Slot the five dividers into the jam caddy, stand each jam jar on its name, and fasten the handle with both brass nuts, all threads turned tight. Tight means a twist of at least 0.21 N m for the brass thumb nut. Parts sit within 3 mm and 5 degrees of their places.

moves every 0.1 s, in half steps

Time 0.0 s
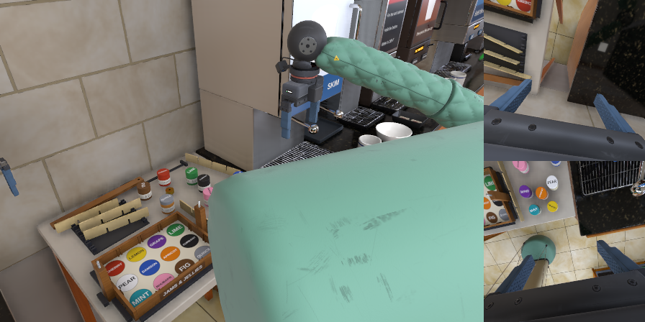C532 R533598445500600500568500573110e647591422 L350619398500600500432500427110e352581271

R501496496 L501498496
B500498499
R499496496 B500494498
L501496498 B500488496
B500481494
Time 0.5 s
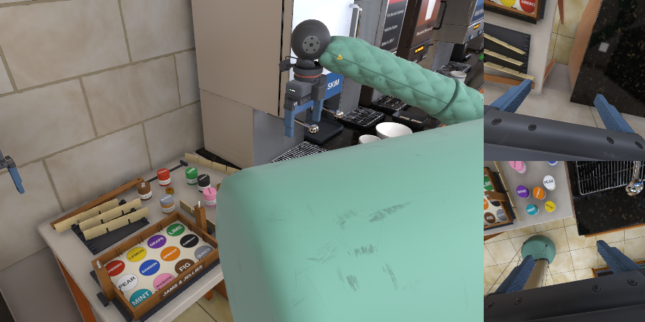C532 R536597447500600500569500572110e650591423 L353620401500600500431500427110e354581275

B500474492
B500468491
B500463489
B500459487
B500455486
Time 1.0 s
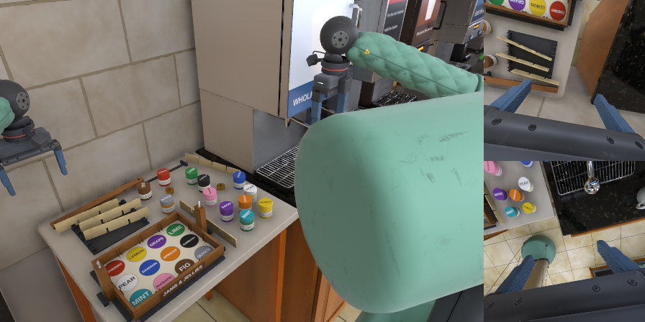C532 R556598461500600500572500570110e667591430 L371619422500600500428500430110e366581293

L498498493 B500450484
B500448484
B500446483
B499445483
B499445482
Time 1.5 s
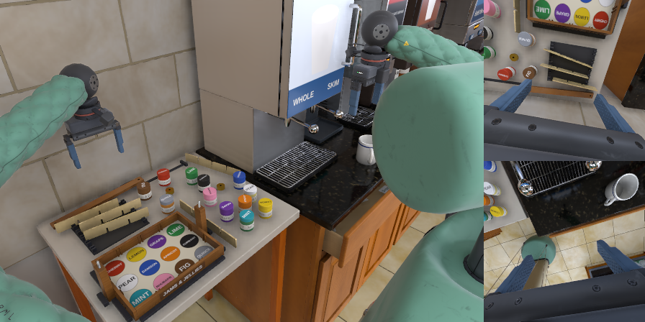C532 R587598478500600500576500565110e695591442 L400620451500600500424500435110e386581322

B500445482
B500447483
B500449484
B500453485
B500456486
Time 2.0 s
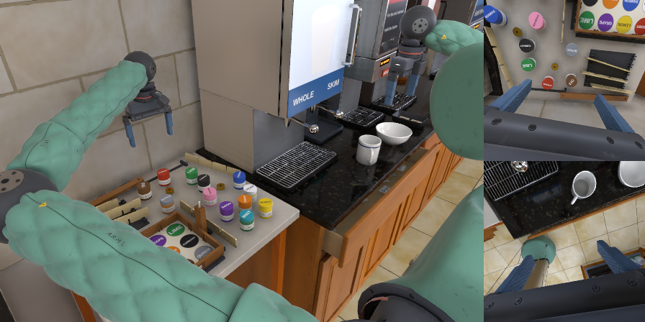C532 R617598494500600500579500561110e724590451 L429620477500600500421500439110e409581349

B500461488
B500467490
B500473491
B500478493
B500485495
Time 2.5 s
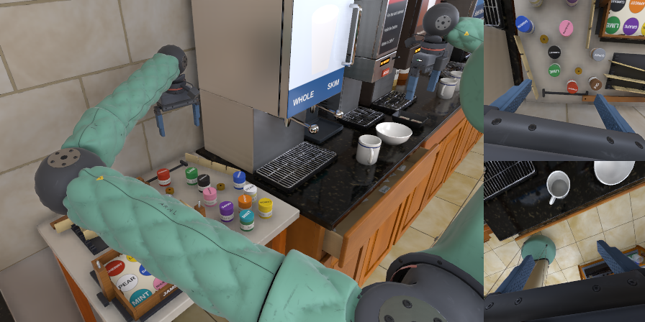C532 R635598501500600500581500558110e741590456 L446619490500600500419500442110e423581365

B500491497
hold
hold
hold
hold
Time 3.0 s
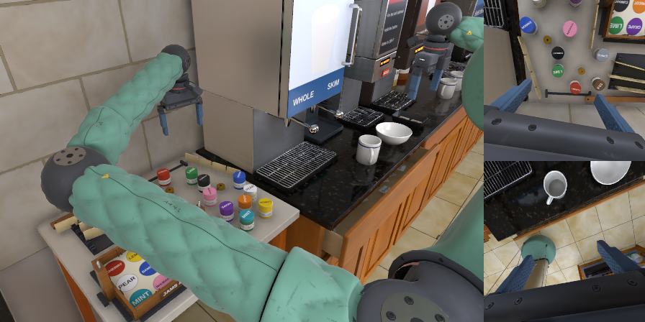C532 R636597502500600500581500558110e744590457 L448620492500600500419500442110e425581367

hold
E501500
E515500
E542500
E577501
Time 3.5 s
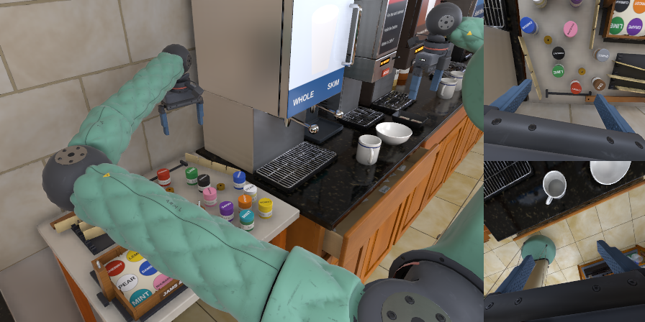C532 R637598502500600500581500558110e744591456 L448619492500600500419500442110e425581368

E610501
L499498496 E633501
E641501
E635501
E614501
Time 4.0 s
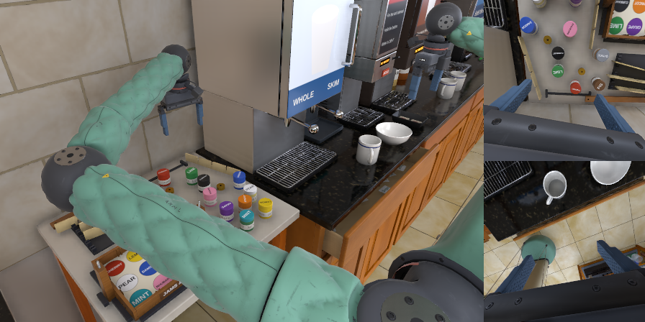C532 R637598502500600500581500558110e744591456 L448620492500600500419500442110e425581367

E580501
hold
hold
hold
hold
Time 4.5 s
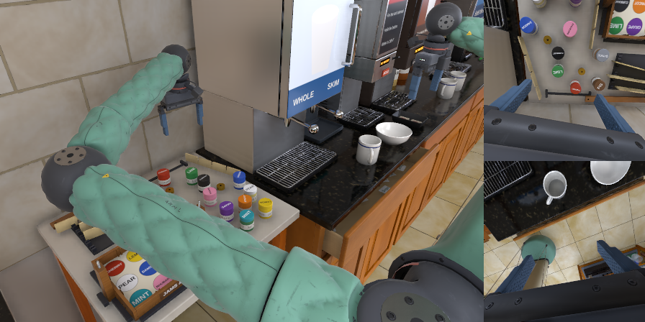C532 R637598502500600500581500558110e744591456 L448620492500600500419500442110e425581367

hold
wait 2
L504506504500498500460
L510520515500496500460
L520544530500488500460
L530562546500482500460
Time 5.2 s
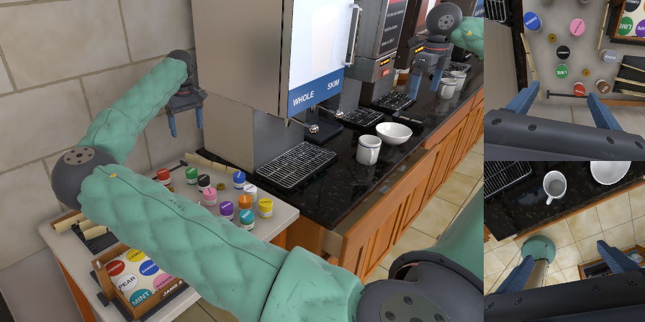C532 R637598502500600500581500558110e744591456 L451626497500600499422500437073e427583371

L537580560500474500460
L541588569502468499464e552544577
L541590569503464501500e556542577
L541586564503466501500
L537578555501474502500
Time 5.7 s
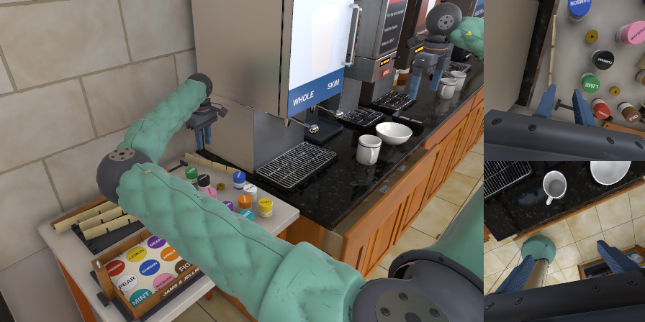C532 R637598502500600500581500558110e744591456 L461649514500600500443500418030e438594387

L527560545502482499500
L520540530502488499500
L513524516
L505506506
hold
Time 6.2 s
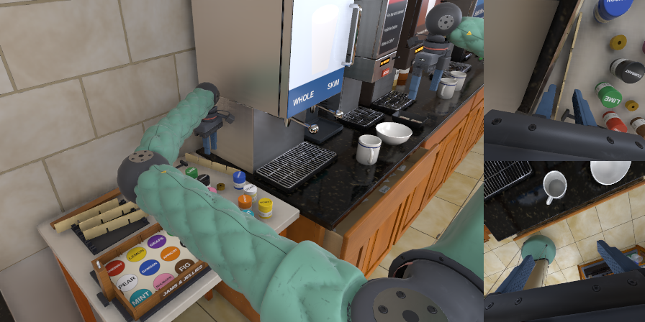C532 R637598502500600500581500558110e744590457 L465657521500600500448500414030e444600394

hold
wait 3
L500496496
L500494496500498500500
L500494496
hold
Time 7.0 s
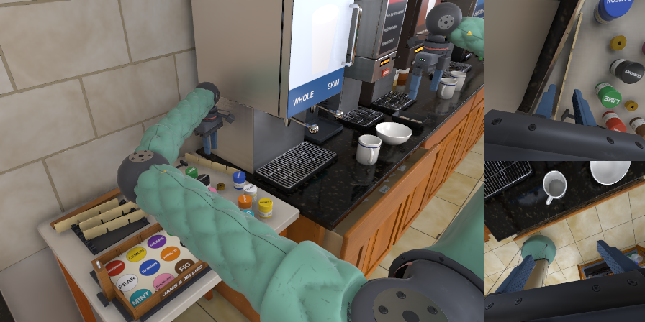C532 R637598502500600500581500558110e744590456 L465657521500600500449500414030e444599394

hold
hold
L500508496500500500486
L500522496e515514513
L500542496e517524516
L499552498e519532515
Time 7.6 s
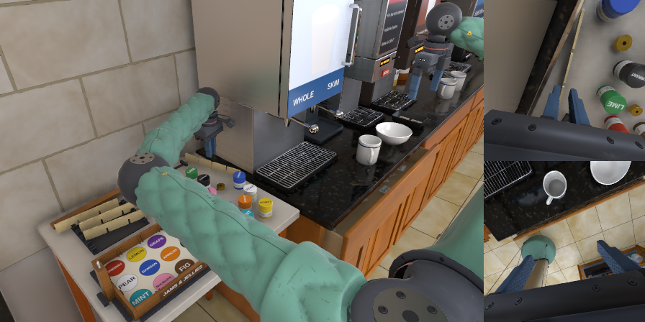C532 R637598502500600500581500558110e744590457 L465663520500600500449500414016e444601394

L501552497e519534515
L500536496
L500524496
L498518496
hold
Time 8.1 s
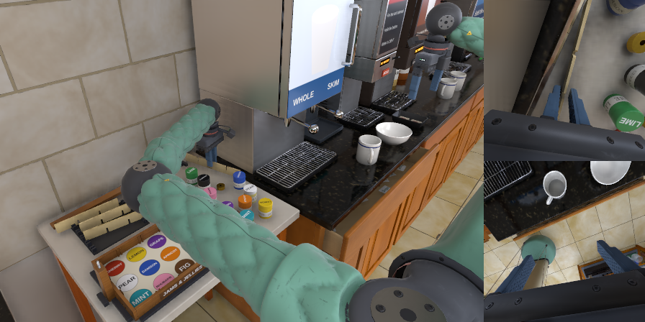C532 R637598502500600500581500558110e744590456 L465672520500600500449500414016e445606395

hold
L501496497
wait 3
L498496496501500502484
hold
hold
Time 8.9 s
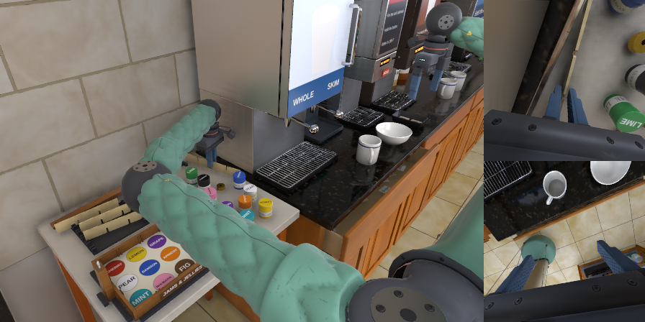C532 R637598502500600500581500558110e744590456 L465672520499600500449500414003e445606395

hold
hold
L501498497
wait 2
L500484496
L500466496
L497434490
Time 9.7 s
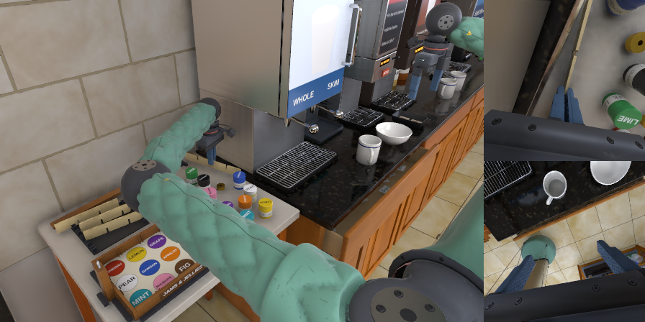C532 R637598502500600500581500558110e744590457 L465670520499600500449500414003e445605394

L495410480499502498500e498462496
L487406457499512498500e479458481
L482422433500524500500
L469458403500538500500
L466480387499548498500
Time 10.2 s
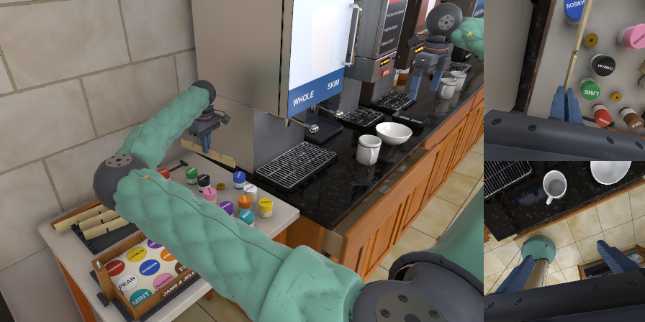C532 R637598502500600500581500558110e744591457 L461651508499600501436500423003e434596382

L461504374499556498500e433508402
L461510369499564498500e435510398
L463510373499566498500e444510403
L465514377498566501500e453514403
L466512383498566501500e460512408
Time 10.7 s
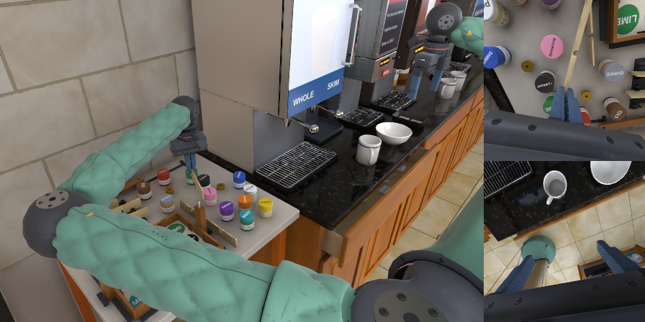C532 R637598502500600500581500558110e744591456 L452653476500600501406500467003e417597354

L466512383497568499500e464510406
L465510386499566498500
L463512382500568500500
L463512378500568500500
L463512373498566501500e480506389
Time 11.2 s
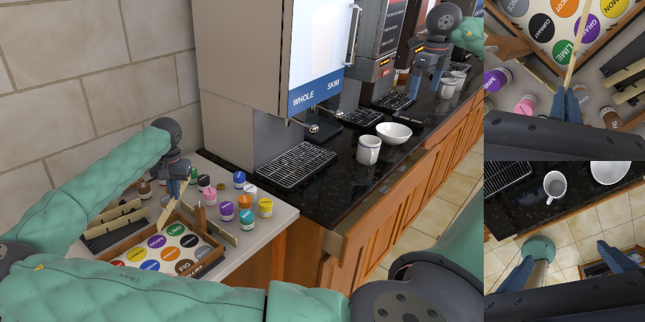C532 R637598502500600500581500558110e744591456 L443656447500600501404500527003e408599324

L461512369498562501500e485504380
L462510371497556499500e491506384
L468508386499546498500e496502394
L473510406500532500500
L479504437500520500500
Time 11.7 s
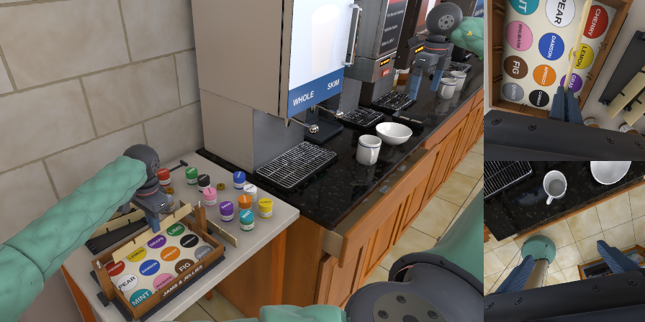C532 R637598502500600500581500558110e744591456 L434660417500600501425499566003e406599293

L487502460498512501500
L495500480
hold
hold
hold
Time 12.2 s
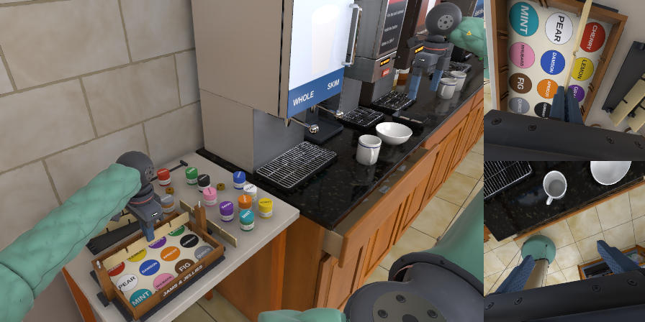C532 R637598502500600500581500558110e744591457 L433660412499600500429500570003e406599288

L501508497498500501500
L499518498496500502500
L500520500496500502500
L503514501
L502514499
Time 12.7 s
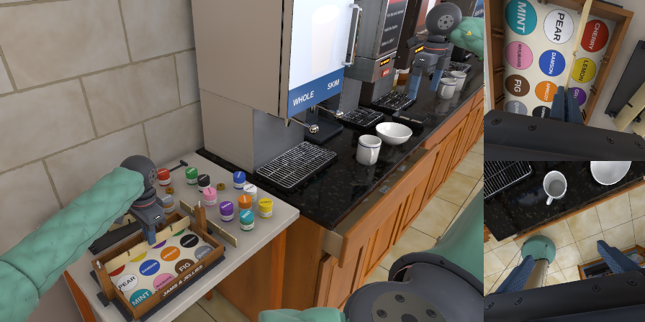C532 R637598502500600500581500558110e744591456 L433664412498600498429501570003e406601290

L500518496502500499500
L498522496504500498500
L498522496505500497500
L498520496
L500514496
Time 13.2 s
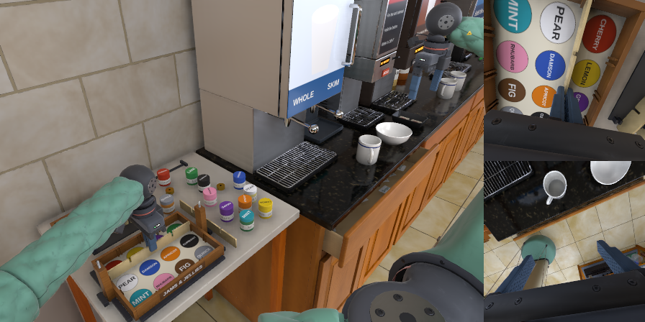C532 R637598502500600500581500558110e744591456 L433670412500600500429500570003e406603289

L501506497
hold
hold
L499498498
hold
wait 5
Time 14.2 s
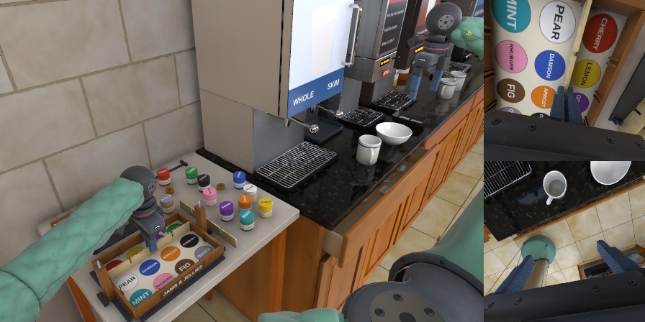C532 R637598502500600500581500558110e744591456 L433670412500600500429500570003e406603289

hold
hold
L501498497500500500527
hold
hold
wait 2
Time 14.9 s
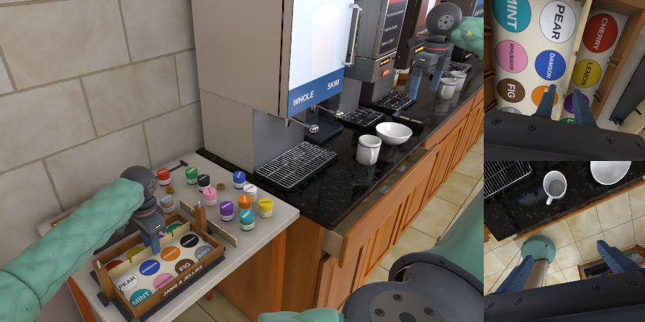C532 R637598502500600500581500558110e744591456 L433670412500600500429500570030e406603289

hold
L498492496
L499482498
L504474507500496500500
L507468523500490500500
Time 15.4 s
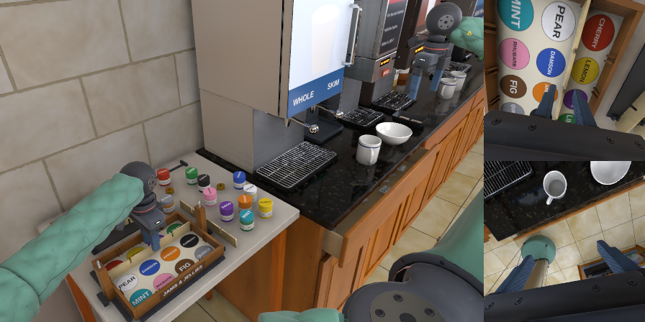C532 R637598502500600500581500558110e744591456 L433667413500600500427500569030e406603289

L513470543500474500500
L517476561500454500500
L522484567500438500500e499496583
L525486563500432500500
L528486555502430499500
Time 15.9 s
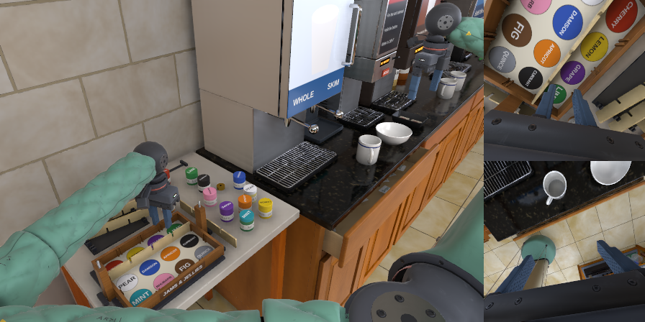C532 R637598502500600500581500558110e744591457 L438662429500600500404500528030e406601305

L532486546502430499500
L538488539500430500500
L547488535500430500500e507498563
L550490529500430500500
L556488523500430500500
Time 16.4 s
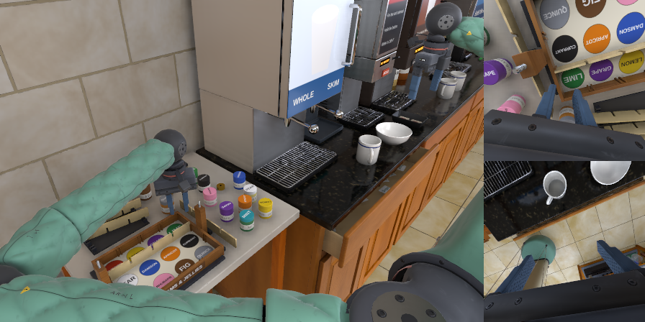C532 R637598502500600500581500558110e744591456 L450660439500600500406500466030e407601319

L563488518500432500500
L566488516502436499500
L558490513502450499500e508498543
L542492508500466500500
L527492504500482500500
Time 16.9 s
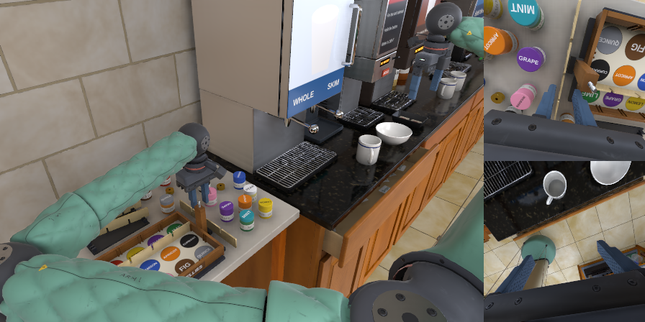C532 R637598502500600500581500558110e744591457 L464658444500600500430500429030e409601329

hold
hold
hold
hold
L496508500500500500486
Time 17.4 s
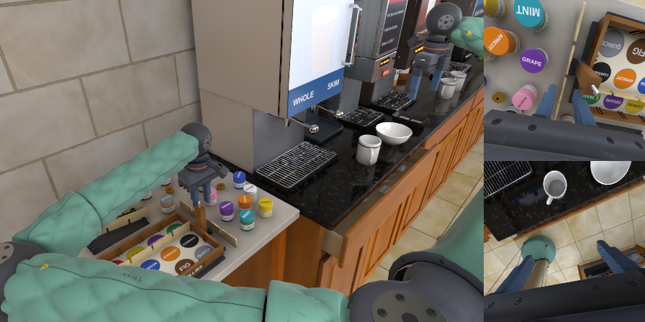C532 R637598502500600500581500558110e744591457 L464658444500600500430500428030e409601330

L493522504
L488540508
L485550510
L487548506
L494536501
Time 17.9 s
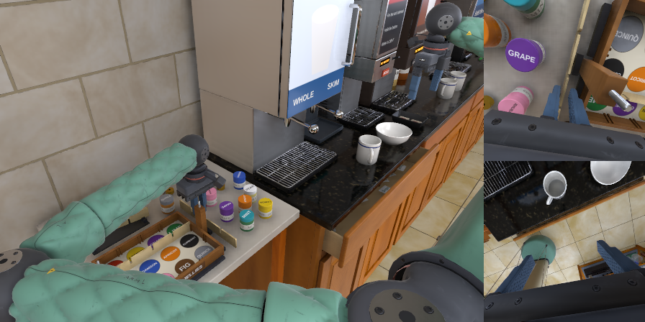C532 R637598502500600500581500558110e744591457 L462669446500600500430500428016e410606331

L499526498
L501520497
L501510497
hold
hold
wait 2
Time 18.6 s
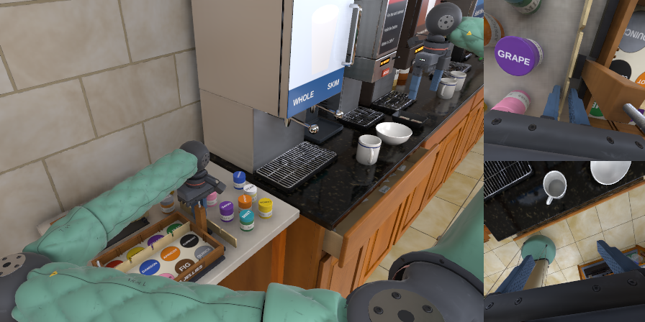C532 R637598502500600500581500558110e744591456 L462672446500600500430500428016e410608331

L499496498500500500484
hold
hold
hold
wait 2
L500484496
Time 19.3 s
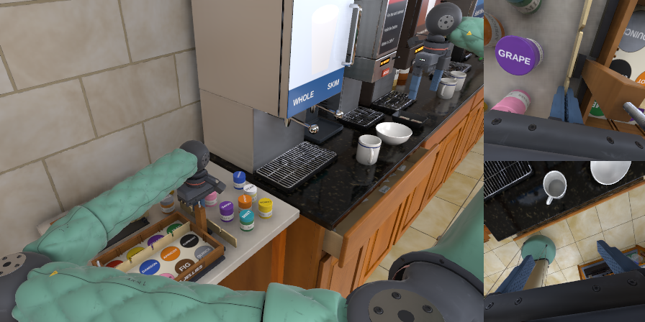C532 R637598502500600500581500558110e744591456 L462672446500600500430500428002e410608331

L500464496e501484506
L499428498e500466509
L499396498500502500500e499456507
L500376496500512500500e500452509
Re495492507 L500360496500524500500e503442510
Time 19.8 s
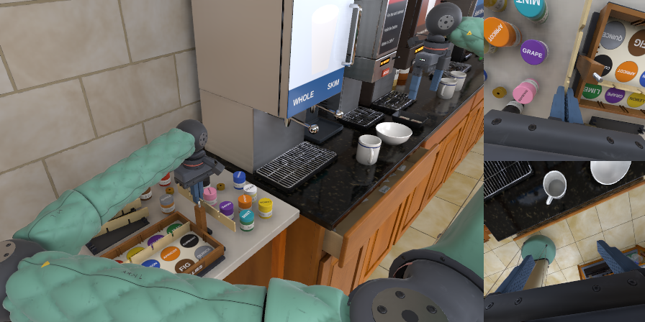C532 R637598502500600500581500558110e744590456 L461653446500600500428500430002e409599330

L498380487500538500500e501450502
L495404480500548500500
L489444465500550500500
L486472454500546500500
L481492436500552500500
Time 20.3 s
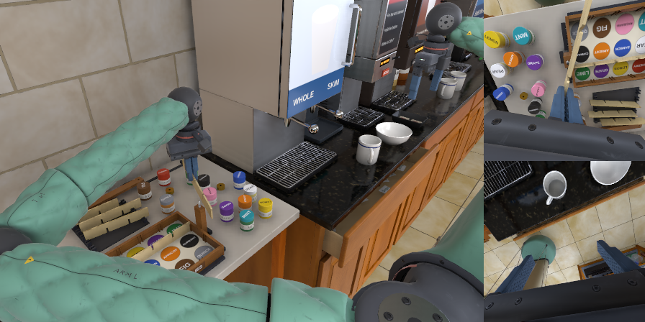C532 R637598502500600500581500558110e744591457 L460632440500600501407500463002e408591325

L478502426500562500500
L476508420500568500500e491512433
L478508421498568501500e493506432
L478506420498570501500
L478510420499568498500
